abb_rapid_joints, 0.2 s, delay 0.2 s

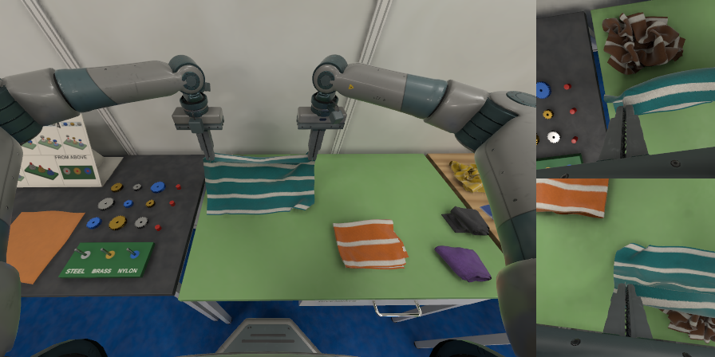R joints 90 31 -86 95 -90 94 63, 640 -148 1021, 0 0 -100, -1 100 0, 3. L joints 96 37 -96 97 94 -87 61, 637 196 1021, 2 0 -100, 1 -100 0, 3. Torso joints 744. Base. Head 0 48. Camera 135 0 1468, 67 0 -75, 0 -100 0
T_ROB_R: MoveAbsJ [89.7,31.2,-86.1,94.6,-90.3,93.5,62.9], vmax, fine, tool0;
T_ROB_R: g_MoveTo 3.0;
T_ROB_L: MoveAbsJ [96.2,36.8,-95.7,97.2,93.5,-87.1,60.9], vmax, fine, tool0;
T_ROB_L: g_MoveTo 3.0;
Set_torso [744.4];
Set_base [0.0,0.0,0.0];
Set_head [0.1,48.0];

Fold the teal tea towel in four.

T_ROB_R: MoveAbsJ [94.3,33.7,-84.3,103.0,-84.6,97.1,68.9], vmax, fine, tool0;
T_ROB_R: g_MoveTo 6.0;
T_ROB_L: MoveAbsJ [101.1,39.6,-93.9,105.5,98.5,-90.8,66.0], vmax, fine, tool0;
T_ROB_L: g_MoveTo 5.8;
Set_torso [743.4];
Set_base [0.0,0.1,0.0];
